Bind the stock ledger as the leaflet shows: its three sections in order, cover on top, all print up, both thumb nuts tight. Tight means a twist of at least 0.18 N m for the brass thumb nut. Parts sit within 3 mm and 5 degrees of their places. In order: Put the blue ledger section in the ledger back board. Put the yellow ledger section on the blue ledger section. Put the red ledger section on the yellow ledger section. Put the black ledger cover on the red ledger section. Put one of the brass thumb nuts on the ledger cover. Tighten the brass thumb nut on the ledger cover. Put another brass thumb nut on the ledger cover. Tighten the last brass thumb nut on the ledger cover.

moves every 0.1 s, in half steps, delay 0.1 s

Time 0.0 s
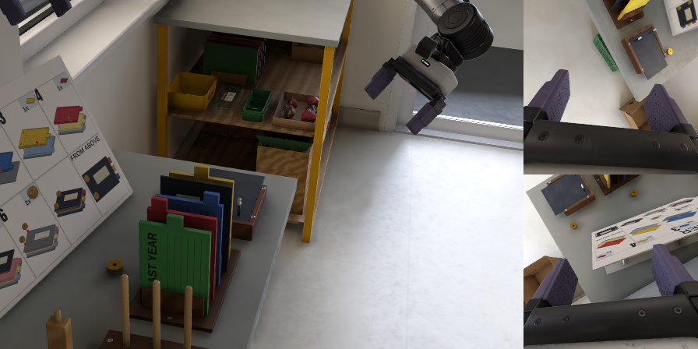C531 R412610559550576459446490416094e406580658 L566631531437572471438477575094e573578621

hold
B505500500
B517500500
B533500500
B546500500
B553500499
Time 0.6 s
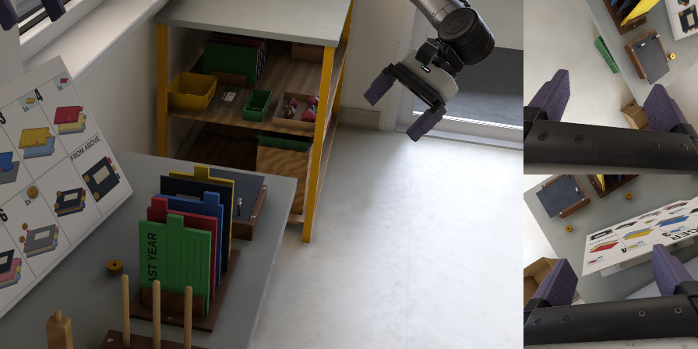C531 R411610551550576459446490416094e405580652 L564631522437572471438476575094e572578614

B553500499
B546500500
B533500500
B517500500
hold
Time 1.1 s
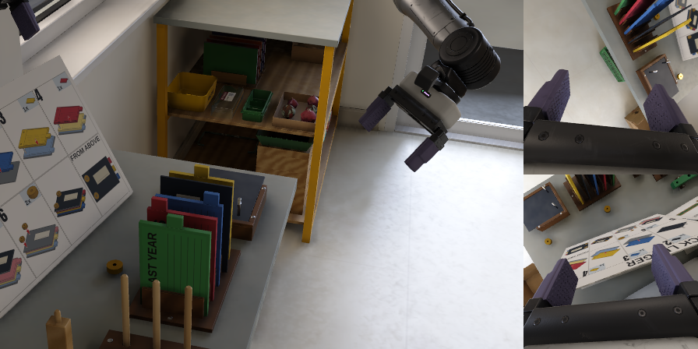C531 R406609527550576459446490416094e401580627 L560631498437572471438477575094e567578589

hold
hold
hold
hold
hold
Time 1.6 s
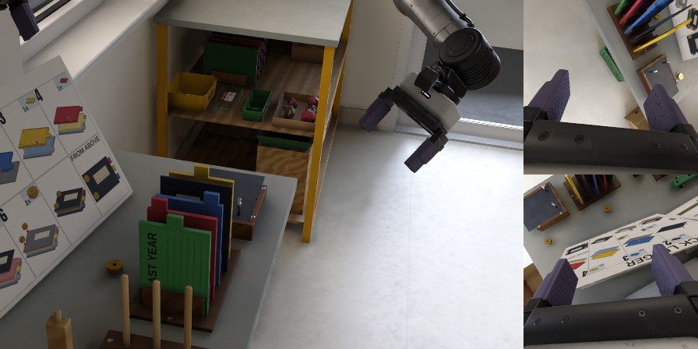C531 R406610527550576459446490416094e400580626 L560631499437572471438476575094e567578588

hold
L500502500
Re498508500 L500508500e500508500
R500498500 L500512500e500514500
Re496518499 L500516500e500518500
Re496520499 L500520500e500520500
Re495524497 L500526500e500526500
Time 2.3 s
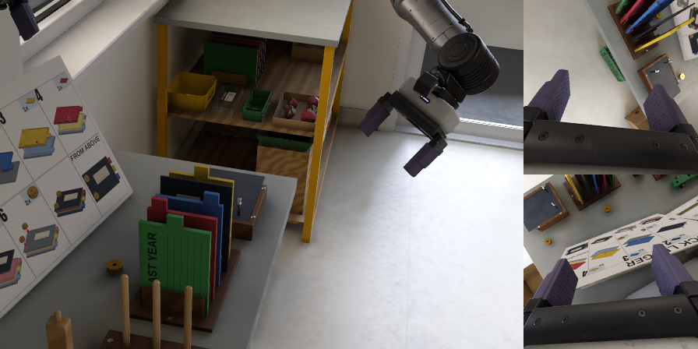C531 R406609527550576459446490416094e400582626 L560634499437572471438476575094e567580588

Re495528497 L500528500e500530500
Re493532495 L500532500e500532500
Re493534495 L500534500e500536502
Re493538493 L500538500e500538502
Re490540492 L500540500e500540500
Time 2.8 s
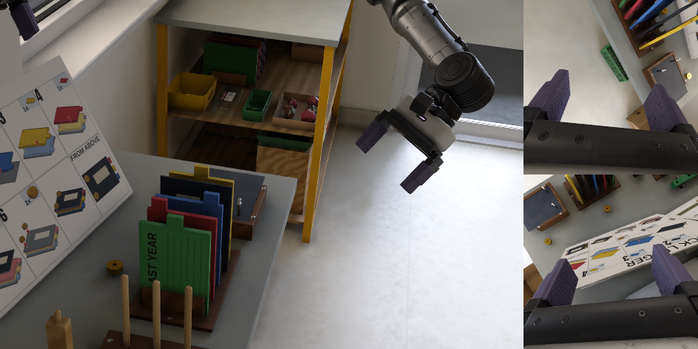C531 R406610527550576459446490416094e399590625 L560642499437572471438476575094e567588588

Re490540490 L500542500e500542500
Re490540490 L500544500e500542500
Re492540489 L500544500e500542500
Re491540487 L500546500e500542500
L500502500e500498500
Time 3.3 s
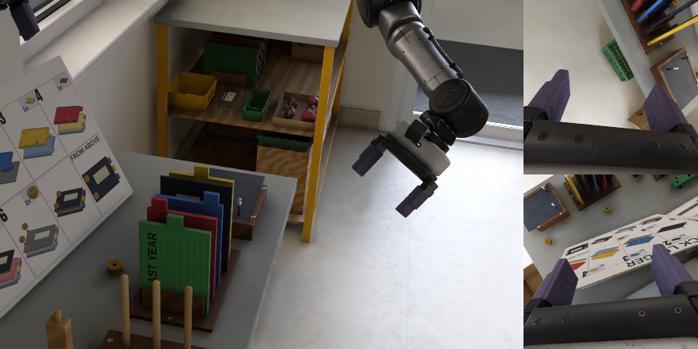C531 R407610527550576459446490416094e396599623 L560652499437572471438476575094e567598588

L498504500
hold
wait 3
R501494494498500500500e493498497
R503480483493500503500e477494494
R503460471487500507500e455486488
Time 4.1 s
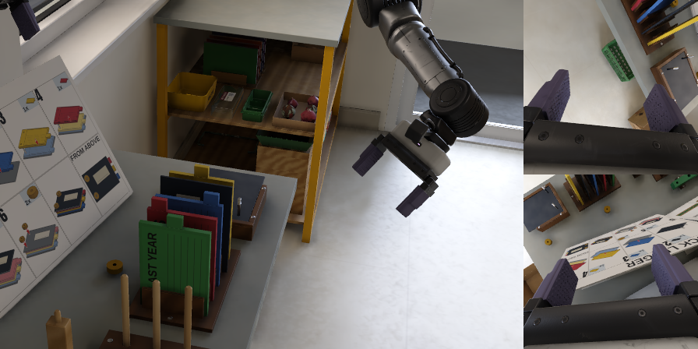C531 R407609527550576458446490416094e396599623 L560652499437572471438477575094e567598588

R496438456481498508500e433476480
R484494491498500500500 L479500488 B500500500
hold
B500500500
R483490487498500502500 B500500500
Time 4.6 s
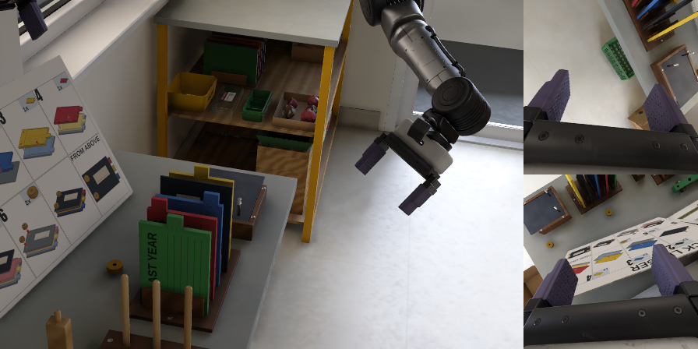C531 R410609528551575458446489417094e395599623 L562652500438573471438476575094e567598588

R484490489
R488494492e508502498
hold
R490490488e529508490
Re537510489
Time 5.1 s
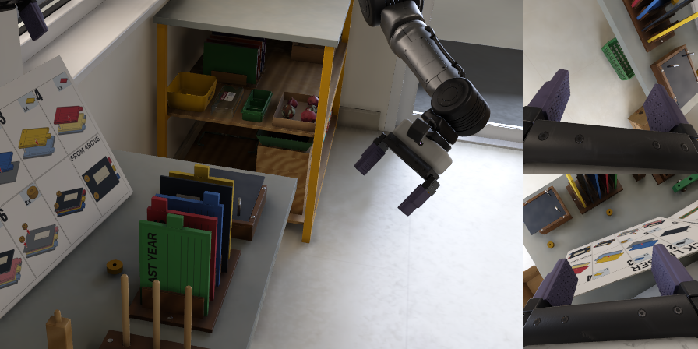C531 R410609528551575458446490417094e395599624 L561652500438573471438476575094e567598588

R499500496500500500500e489496504
hold
R495502505
R496498499 B500500500
hold
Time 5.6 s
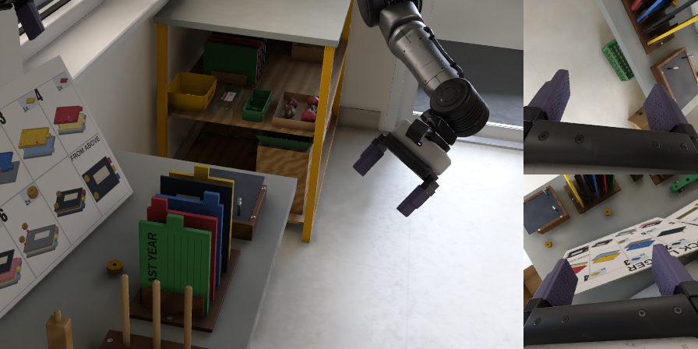C531 R409609527550575458446489417094e396599623 L560652499437572471438476575094e567598588

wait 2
L498500498
hold
B492500500
B478500500
B468500500
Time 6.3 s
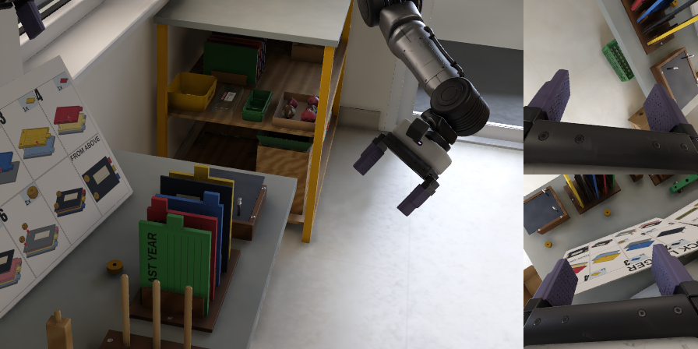C531 R409608528550575457446488417094e396599624 L561651500437572470438477575094e567598589

B468500500
B481500500
hold
hold
hold
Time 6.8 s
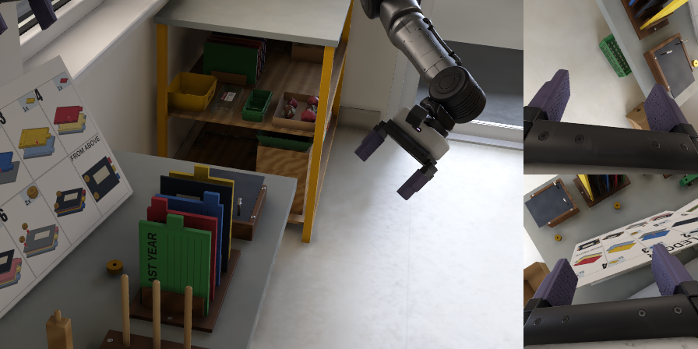C531 R411608539550575457446489417094e398599636 L562652511437572471438477575094e569598601

hold
hold
hold
R505480493492506501500
R510460488484512503500
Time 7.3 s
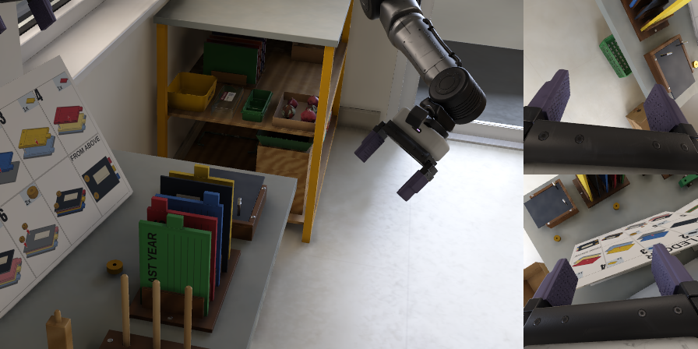C531 R411608538550575457446488417094e398599635 L562652511437572471438476575094e569598600

R513452485482516503500
R513452483482516503500
R513450483480514502500
R513450483480514502500
R512452486482516503500
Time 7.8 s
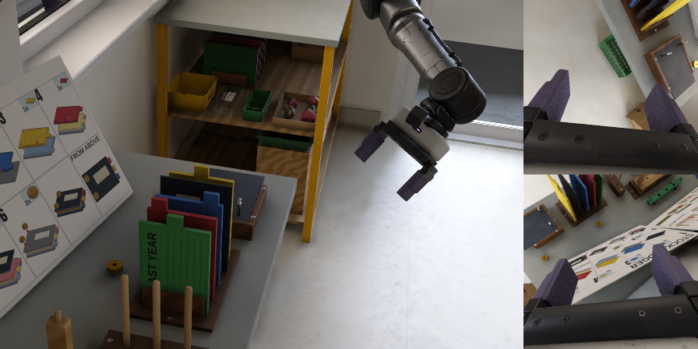C531 R414595534541568438436473428094e404601635 L562652511437572471438476575094e569598600

R513452483482516503500
R513452483480514504500
R512454486482514503500
R507470493490510502500
hold
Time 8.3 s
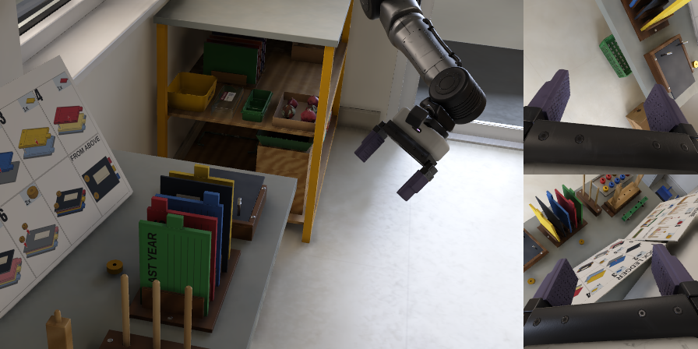C531 R417583530529558424428461443094e412602633 L562652511437572471438476575094e569598600

hold
hold
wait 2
B505500500
B517500500
B530500500
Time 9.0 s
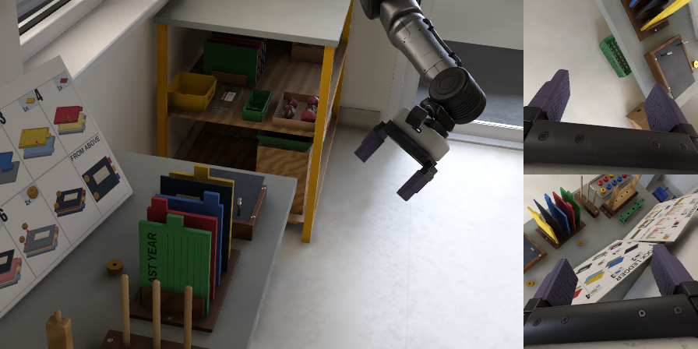C531 R417583530528558423428461443094e413602632 L562652511437572471438476575094e569598600

B537500500
B532500500
B518500500
hold
hold
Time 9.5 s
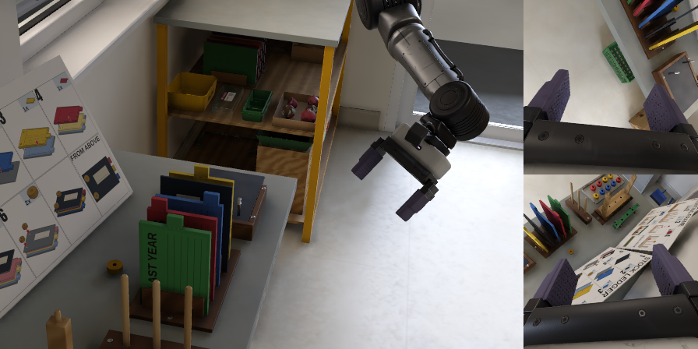C531 R414582514528557423428460444094e411602617 L559651495437572471438477575094e566598585

hold
R500500498498500500500
R500500498
hold
hold
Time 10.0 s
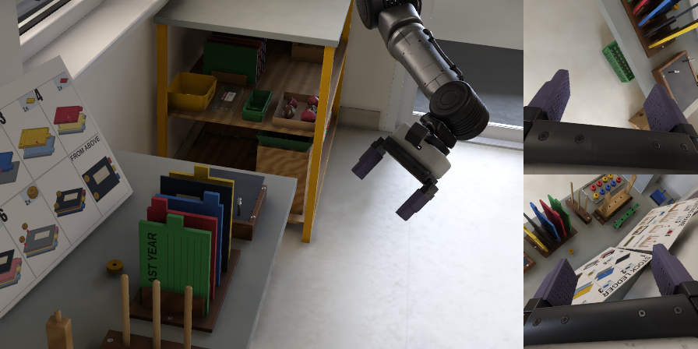C531 R414582516528557423428460444094e411602618 L560652496437572471438476575094e567598586

hold
R500508500e500508500 L500508500e500508500
R500524500e500524500 L500524500e500524500
R500540500e500538500 L500538500e500538500
R500546500e500544502 L500546500e500544500
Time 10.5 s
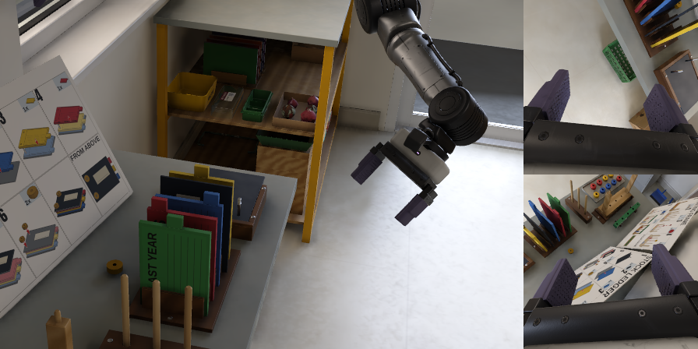C531 R414586515528557423428460444094e411604618 L560655496437572471438476575094e566600585

R500544500e500544502 L500546500e500544500
R500536500e500542498 L500538500e500542502
R500520500e499526496 L500520500e500528502
R500506500
hold
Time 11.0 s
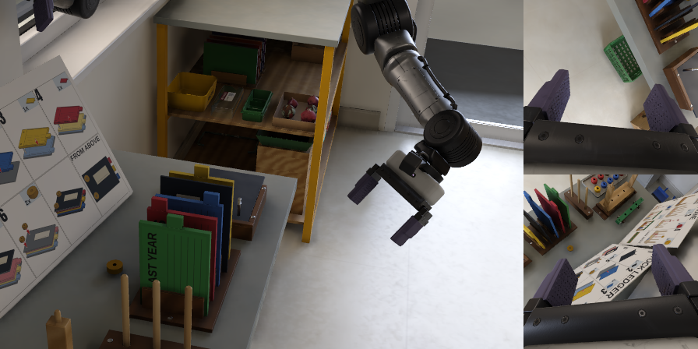C531 R414595515528557423428460444094e411615618 L560664496437572471438477575094e566611586

hold
hold
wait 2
L495498497498504498500
L488494492493510497500
L483490485487518494500
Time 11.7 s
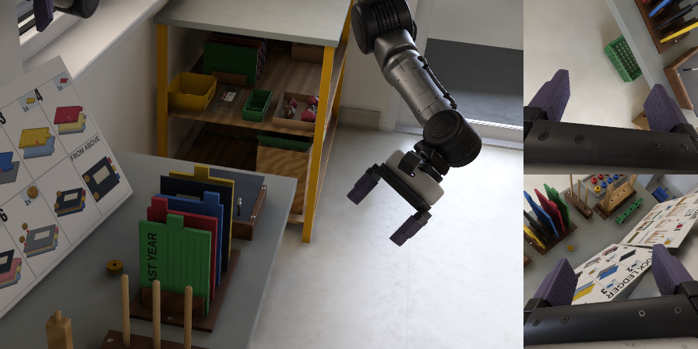C531 R414595516528557423428460444094e411615618 L559664496437572471439478576094e566611585

L475486478482526491500
L468480473478532490500
L462476471473538489500
L456474470469544488500
L449470467464550484500
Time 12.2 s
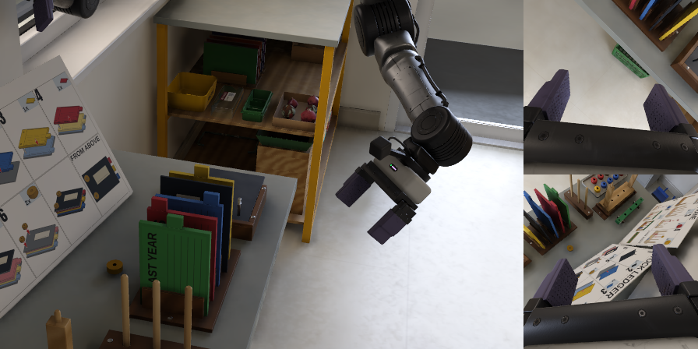C531 R414595515528557423428460444094e411615618 L551659489436572475463499593094e567610581

L443468466460556483500
L441466466458562484500
L437464469454566482500e511486459
L436462472452570481500
L434464476450574481500
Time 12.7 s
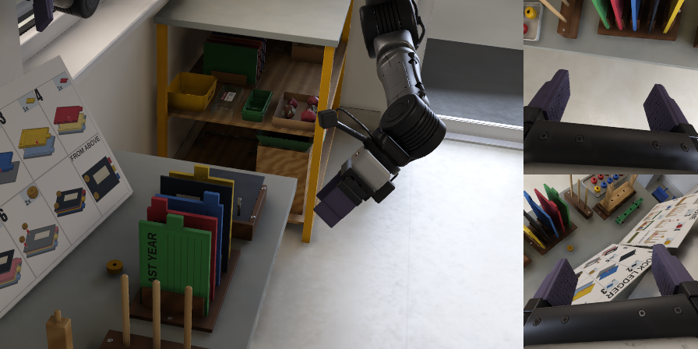C531 R414595515528557423428460444094e411615618 L535650481435574482520539590094e568607571

L433464480448576483500
L434466486448578483500e508480458
L439468491448582481500e512478455
L442468493448584481500e510478455
L445472498450584483500e506478458
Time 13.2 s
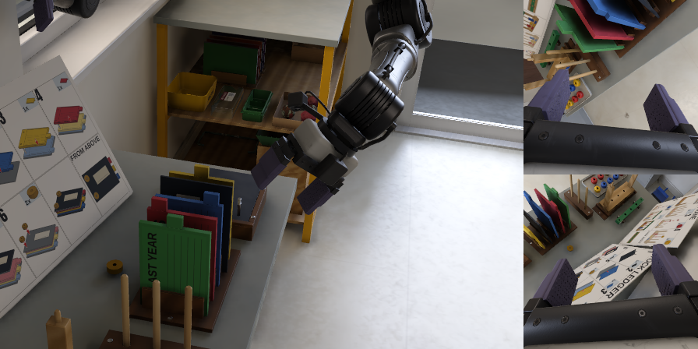C531 R414595515528557423428460444094e411615618 L518641477439579492575560527094e569603560

L450478503452582485500e507476462
L454482507453582487500e507476464
L461484509455582486500e507476464
L466488513459578485500e508476466
L472490513463576487500e508474468
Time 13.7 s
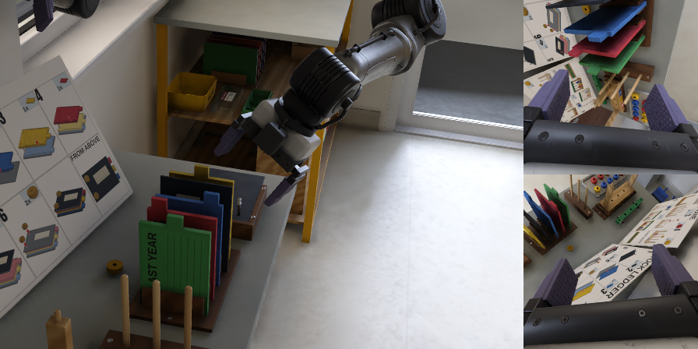C531 R414595515528557423428460444094e411615618 L505636478448585499571543444094e571596549

L478494514467572488500e507476470
L482496514470568490500e507478474
L487500515474562491500e508480476
L490500514478558490500e506480478
L494502513480552492500e507482482
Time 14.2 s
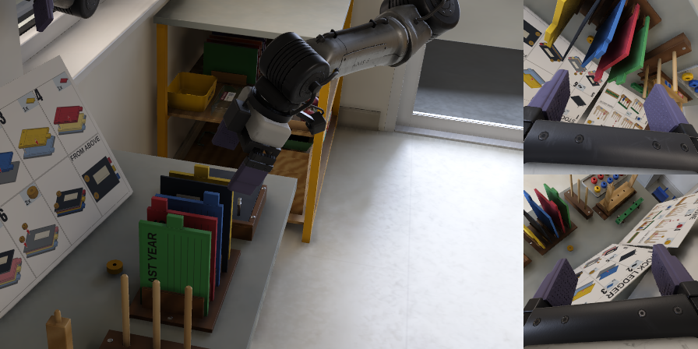C531 R414595515528557423428460444094e411615618 L500635482458591504523515404094e573590542

L496502513482546493500e505484485
L498502511487538494500e506486487
L498502509491530496500
L499502506493524497500
L501500504495516497500
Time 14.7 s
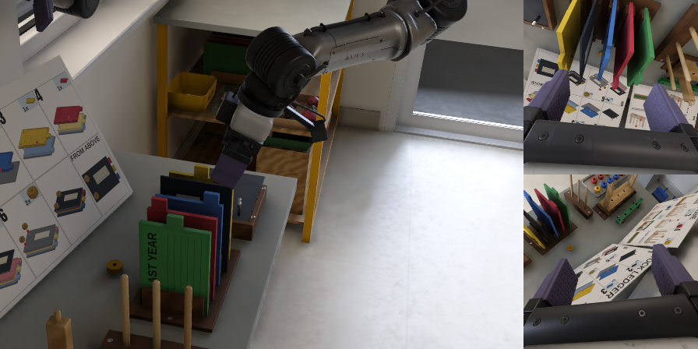C531 R414595515528557423428460444094e411615618 L499635485465594506487502401094e575586538

L502500502498508498500
hold
hold
hold
L496508503500500500460
L493516503500500500460
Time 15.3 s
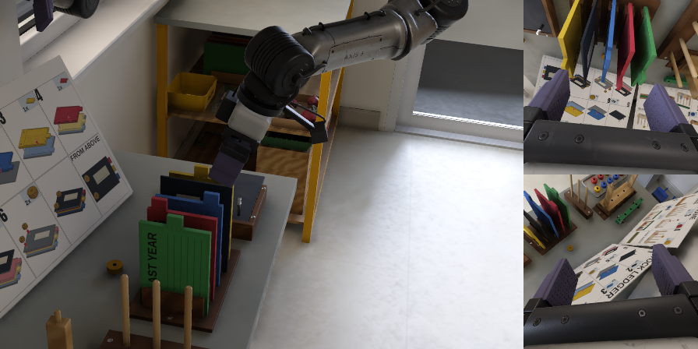C531 R414595515528557423428460444094e411615618 L499635485466594506482500402094e575586538

L491520506500500500460
L493520503
L493518503
L491518504500498500460
L493520503500498500460
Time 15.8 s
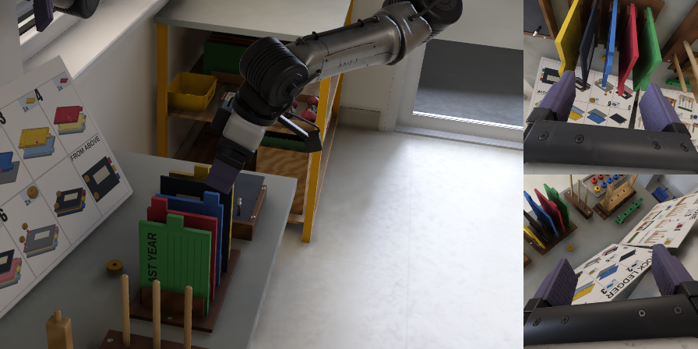C531 R414595515528557423428460444094e411615618 L498640486466594506482500402076e573588538

L493520503500500500460
L493520503500500500464
L491522504
L489532504
L484542503
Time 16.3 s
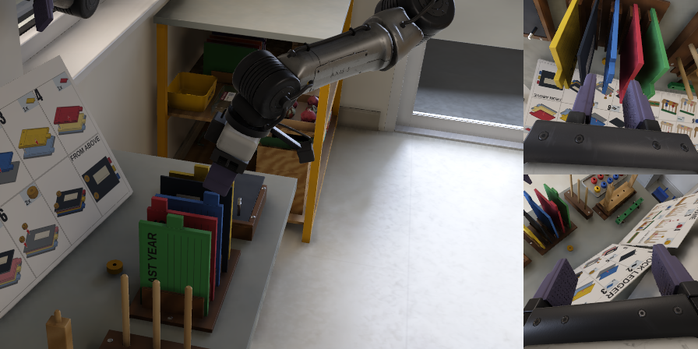C531 R414595515528557423428460444094e411615618 L495646487466594506483500402031e570590539

L486540503
L488530502
L496516501
hold
L500500500
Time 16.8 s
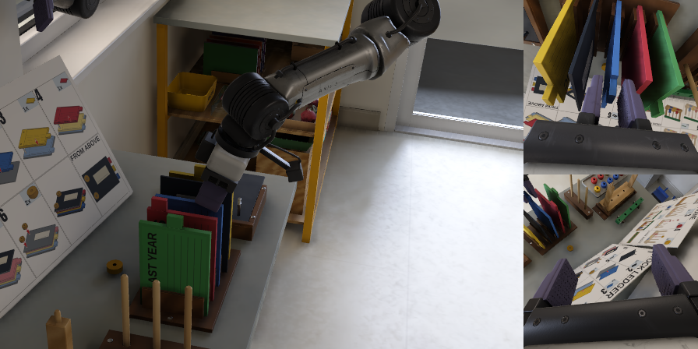C531 R414595515528557423428460444094e411615618 L492654488466594506482500402022e565592540

L500500500500500500478
hold
hold
hold
hold
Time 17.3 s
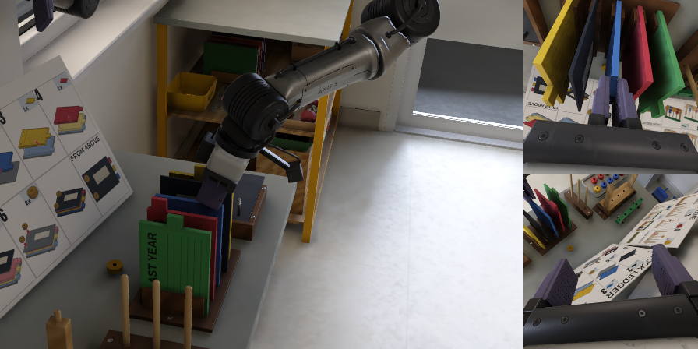C531 R414595515528557423428460444094e411615618 L492654488466594506482500402008e565592540

hold
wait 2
L498482500
L498462500
L500442498
L502428498
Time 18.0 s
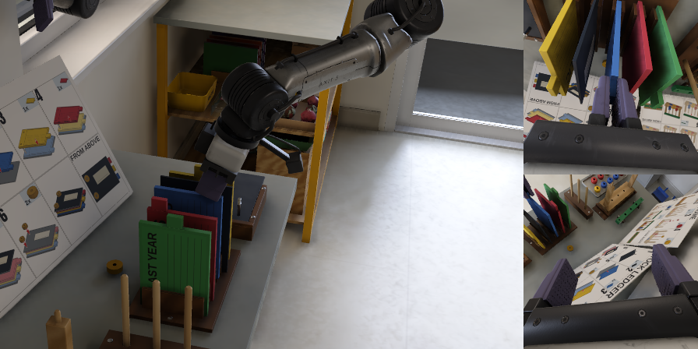C531 R414595515528557423428460444094e411615618 L492649488467594506483500402008e567592540

L502410500
L500398500
L500394498
L500392498
L500392502498500500500
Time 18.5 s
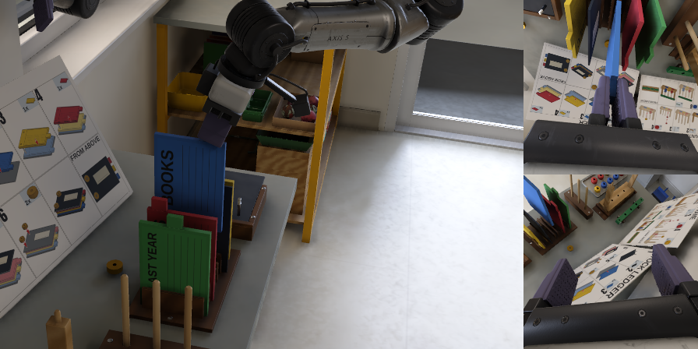C531 R414595515528557423428460444094e411615618 L492624488467594506483500402008e572585535

L500398508494500501500
L503428526484500503500
L509464545472500505500
L511494559467502506500
L510506561465502507500
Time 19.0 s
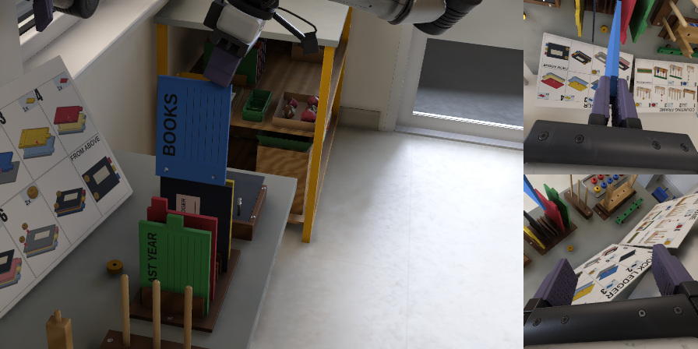C531 R414595515529557423428460444094e411615618 L494605495464593491483485403008e579580534

L510514561465500507500
L510516563465500507500
L512520565465500507500
L512522565465500507500
L511524567465502507500
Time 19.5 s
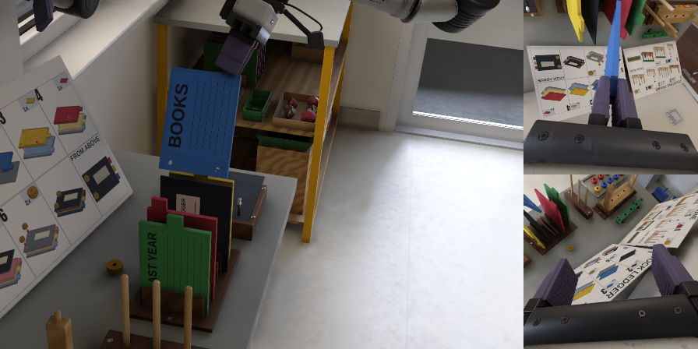C531 R414595515529557423428460444094e411615618 L497609511459583462485452413008e592584550

L511526569465502507500
L513528571465500507500
L514532573465500507500
L515536577463500507500
L515542579463500507500
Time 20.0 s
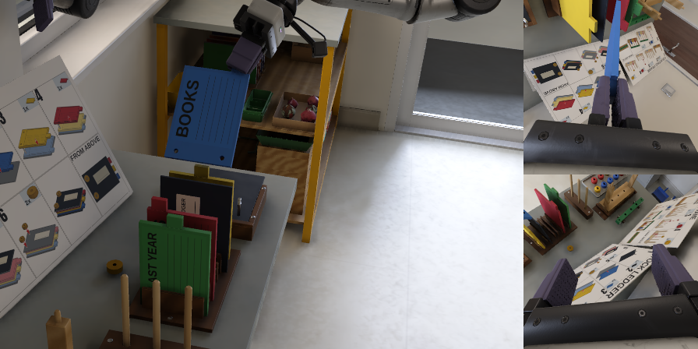C531 R414595515529557423428460444094e411615618 L500617530454563438488426433008e600589574

L515552577465500507500
L515562570466500504500e502502606
L517572566470500504500e492502595
L516578560472500503500e483506581
L517584556472500503500e477510559
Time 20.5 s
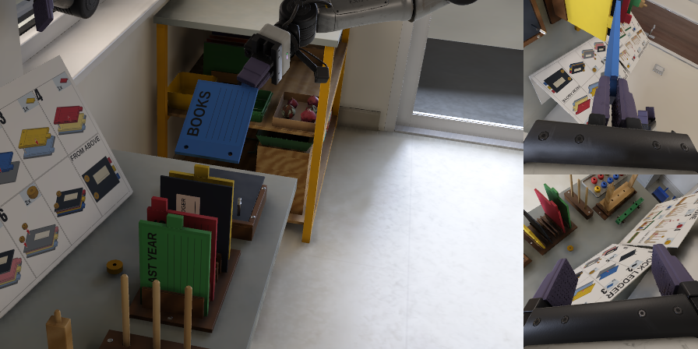C531 R414595515529557423428460444094e411615618 L504633550451540422493409458008e602590603

L516586554472500503500e474516533
L514584552474500505500e468524514
L513584548474500505500e462530503
L510588543474500505500
L509590537474500505500
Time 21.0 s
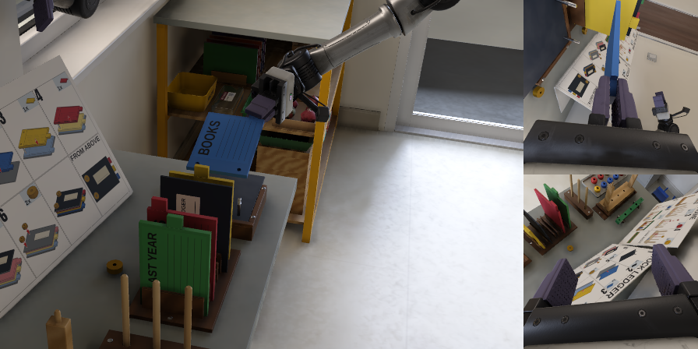C531 R414595515528557423428460444094e411615618 L508657564450518415496402482008e595595612

L504582522478500504500
L501570508482500503500
L502550500490500502500
L502532500496500501500
L502514500498500498500
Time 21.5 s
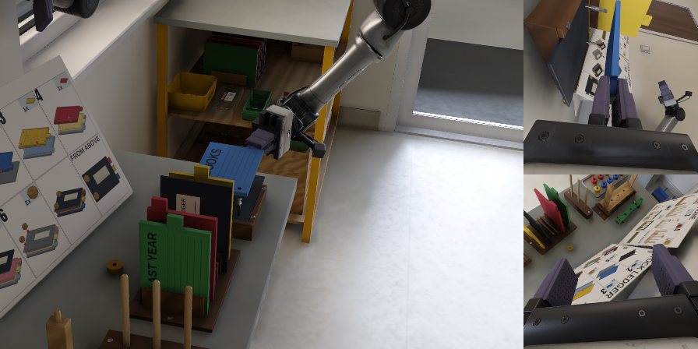C531 R414595515528557423428460444094e411615618 L509674568450502414500400497008e579605610

hold
hold
hold
L500504500498500502500
L500508500
L500512500
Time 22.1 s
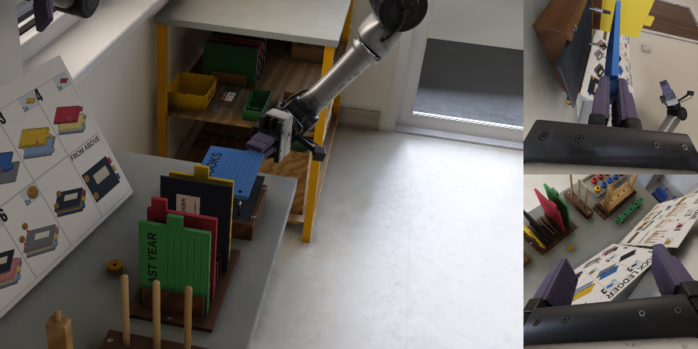C531 R414595515528557423428460444094e411615618 L509676568450502414500400498008e577606609

L500516500
L500520500
L500520498
L500520498
L500518500
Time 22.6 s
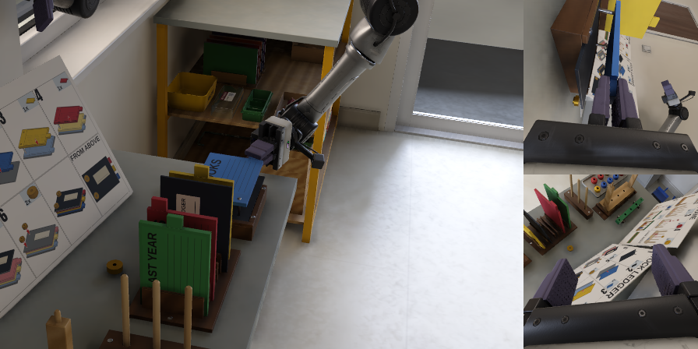C531 R414595515528557423428460444094e411615618 L509680568449501414500400499008e572608608

L500512500502500500500
L500506500506500499500
L502502498508500499500
L502500500508500499500
L500498500506500499500
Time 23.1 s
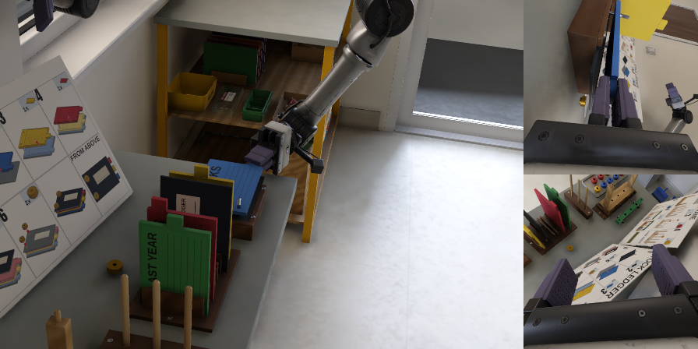C531 R414595515528557423428460444094e411615618 L509683568449505414499400495008e571609608

L500498500506500501500
hold
L500500500500500500500
hold
hold
